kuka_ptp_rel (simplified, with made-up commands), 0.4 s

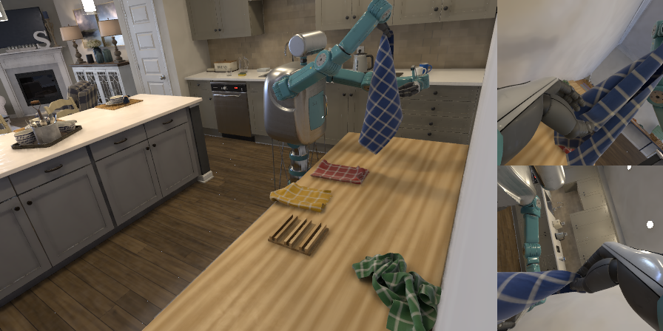R joints 118 14 -37 33 120 -101 -77, 503 -85 1481, 28 62 -73, -53 73 42, 0, tips 14 37 126, 17 49 125, 5 48 126. L joints 79 9 -43 34 129 -86 5, 551 7 1203, -73 -68 -10, -68 73 0, 34, tips 15 -22 124, 21 -71 125, 4 -72 125. Torso joints 355. Base. Camera 883 -1659 1616, -56 71 -43, 81 57 -11

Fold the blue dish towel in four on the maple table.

L: PTP_REL {A1 2.61, A2 -3.54, A3 -0.17, A4 -8.04, A5 -0.22, A6 -3.11, A7 -3.35}
L: GRIP(34.4)
